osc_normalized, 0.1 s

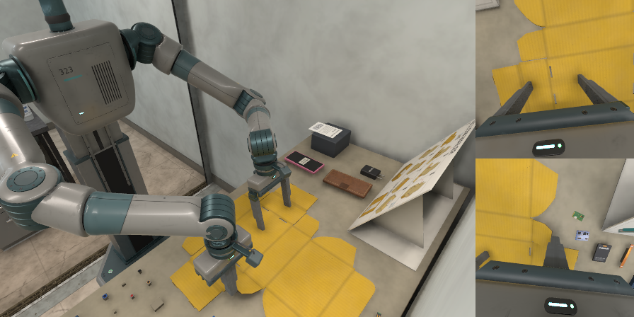R 745 -73 45, 0 2 -100, -5 -100 -2, 0. L 666 205 16, 17 -1 -98, -5 -100 0, 119. Base. Camera 1050 -300 715, -58 56 -60, 73 68 -8

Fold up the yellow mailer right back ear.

[0.002, 0.053, 0.037, 0.069, 0.006, 0.000, 0.99, 0.000, 0.000, 0.000, 0.000, 0.000, 0.000, -0.86, 0.000, 0.000, 0.000]
